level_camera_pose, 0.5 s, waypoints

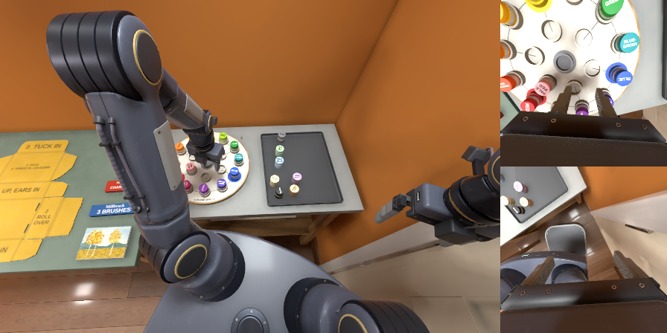R 321 416 114, 0 100 0, 93 0 -38, 110. L -143 638 401, 0 100 0, 94 0 -35, 44. Base. Head 22 58. Camera 729, 0 85 53, 100 0 0
R580604278500600500593500462110 L464660350500600500594500465044 B500500500 E500500

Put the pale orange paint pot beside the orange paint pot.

L510660340500600500583500445044
